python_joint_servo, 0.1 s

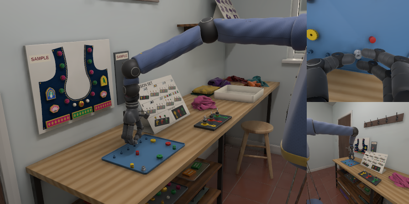R joints 95 11 -114 79 -68 8 57, 850 24 50, 0 0 -100, -19 98 0, 7, tips 0 -17 159, 15 16 161, -15 7 159. Torso joints 729. Camera 3 915 581, 61 -75 -26, -78 -62 -4
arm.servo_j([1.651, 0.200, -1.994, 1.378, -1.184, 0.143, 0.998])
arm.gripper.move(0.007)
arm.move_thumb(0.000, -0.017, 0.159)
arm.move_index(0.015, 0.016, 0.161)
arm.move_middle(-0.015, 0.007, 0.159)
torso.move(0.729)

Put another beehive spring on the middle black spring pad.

arm.servo_j([1.687, 0.258, -1.983, 1.440, -1.205, 0.153, 1.003])
arm.gripper.move(0.000)
arm.move_thumb(0.000, -0.015, 0.157)
arm.move_index(0.015, 0.013, 0.159)
arm.move_middle(-0.015, 0.008, 0.159)
